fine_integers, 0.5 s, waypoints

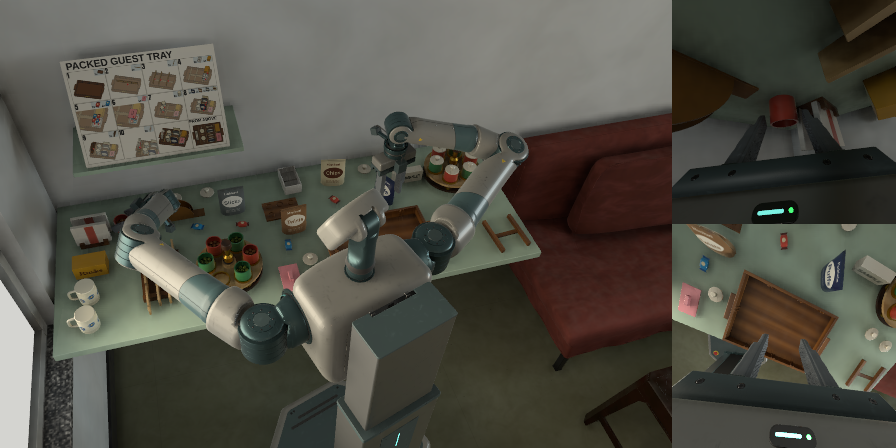R 399 -361 241, 1 0 -100, 0 -100 0, 58. L 895 358 41, 60 47 -64, -61 79 0, 67. Base. Camera -576 509 1558, 54 -38 -75, -54 -84 4
39930,-36096,24133,31389,18,118,5799,89490,35822,4105,-7407,21694,3510,6652,0,0,0

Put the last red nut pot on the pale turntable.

39929,-36098,24132,31382,17,120,5799,89452,35823,4079,-7408,21697,3502,4152,-1,-13,3
